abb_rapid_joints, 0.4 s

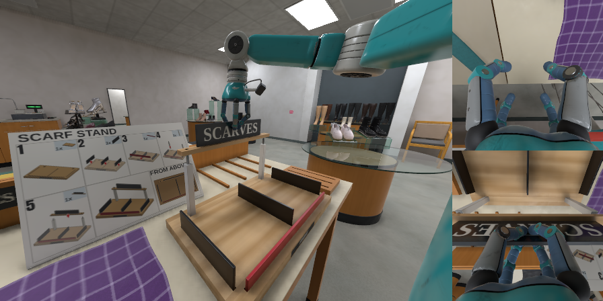R joints 71 75 -56 91 94 -96 -15, 491 -405 265, 3 1 -100, 69 72 3, 7, tips 0 -10 122, 11 0 122, 0 11 123, -11 0 122. L joints 53 74 -39 121 -88 101 11, 383 327 231, 0 0 -100, 70 -71 0, 70, tips 0 42 123, 42 0 123, 0 -42 123, -42 0 123. Torso joints 479. Base. Head -42 16. Camera 146 -62 320, 72 -64 -27, -66 -75 0
T_ROB_R: MoveAbsJ [71.0,75.1,-56.4,90.7,94.1,-95.7,-14.9], vmax, fine, tool0;
T_ROB_R: g_MoveTo 7.4;
T_ROB_R: Set_thumb [0.0,-9.7,121.7];
T_ROB_R: Set_index [10.8,0.0,122.3];
T_ROB_R: Set_middle [0.0,11.1,122.5];
T_ROB_R: Set_ring [-10.8,0.0,122.4];
T_ROB_L: MoveAbsJ [53.4,74.0,-38.7,120.8,-88.0,101.3,11.5], vmax, fine, tool0;
T_ROB_L: g_MoveTo 70.1;
T_ROB_L: Set_thumb [0.0,41.6,123.4];
T_ROB_L: Set_index [41.9,0.0,122.7];
T_ROB_L: Set_middle [0.0,-41.9,122.8];
T_ROB_L: Set_ring [-42.0,0.0,123.0];
Set_torso [479.1];
Set_base [0.0,0.0,0.0];
Set_head [-41.7,15.7];

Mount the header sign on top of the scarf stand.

T_ROB_R: MoveAbsJ [70.6,75.1,-56.3,90.7,94.0,-95.3,-15.1], vmax, fine, tool0;
T_ROB_R: g_MoveTo 0.0;
T_ROB_R: Set_thumb [0.0,18.1,98.8];
T_ROB_R: Set_index [-28.2,0.0,81.3];
T_ROB_R: Set_middle [0.0,-28.2,83.6];
T_ROB_R: Set_ring [28.2,0.0,84.4];
T_ROB_L: g_MoveTo 69.9;
T_ROB_L: Set_thumb [0.0,41.4,123.3];
T_ROB_L: Set_index [42.2,0.0,122.7];
T_ROB_L: Set_middle [0.0,-41.9,122.9];
T_ROB_L: Set_ring [-42.6,0.0,123.0];
Set_head [-41.7,15.8];
